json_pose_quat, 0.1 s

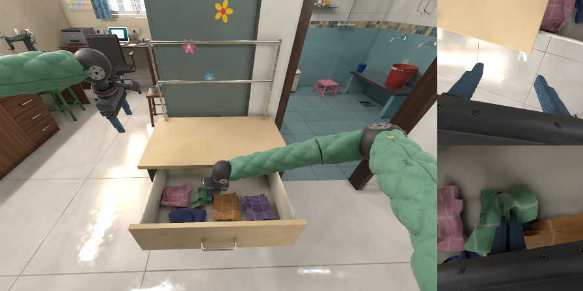R 658 44 651, 21 28 -94, 17 -95 -25, 2. L 709 349 1017, 24 0 -97, -97 -3 -24, 81. Base. Head 0 39. Camera 148 3 1361, 77 0 -64, 0 -100 0
{"right": {"position": [0.658, 0.044, 0.651], "rotation": [0.135, -0.981, -0.070, -0.119], "gripper": 0.002}, "left": {"position": [0.709, 0.349, 1.017], "rotation": [0.084, -0.711, 0.693, -0.086], "gripper": 0.081}, "base": [0.000, 0.000, 0.000], "head": [0.002, 0.680]}

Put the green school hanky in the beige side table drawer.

{"right": {"position": [0.659, 0.047, 0.651], "rotation": [0.100, -0.984, -0.080, -0.124], "gripper": 0.018}, "left": {"position": [0.709, 0.348, 1.017], "rotation": [0.085, -0.711, 0.693, -0.085]}}
